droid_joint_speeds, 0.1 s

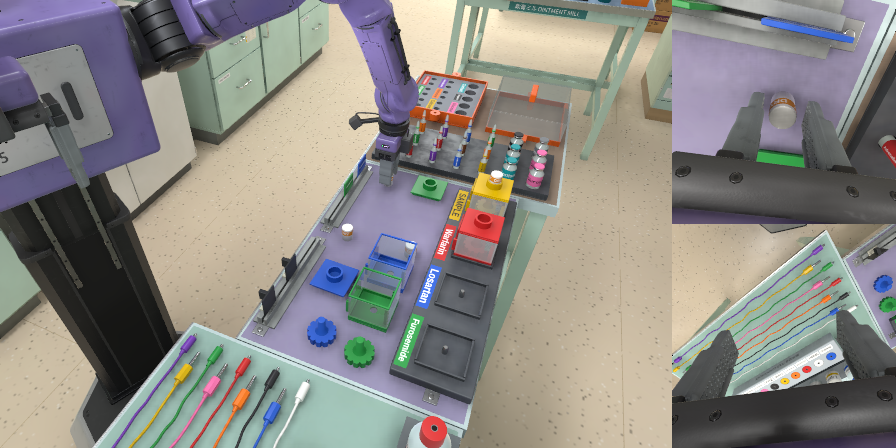R joints 143 29 72 112 104 103 -139, 355 -48 410, 0 0 -100, 0 100 0, 94. L joints 127 44 -50 96 51 -34 -64, 225 645 30, 0 0 -100, -44 90 0, 38. Torso joints 821. Base. Camera 840 -46 704, -56 48 -68, 65 76 0

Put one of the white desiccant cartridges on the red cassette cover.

[0.00, 0.01, 0.00, 0.01, 0.00, 0.00, 0.00, 0.00, 0.00, -0.01, 0.00, 0.00, 0.00, 0.00, 0.01, 1.00, 0.000, 0.000, 0.000, 0.00]
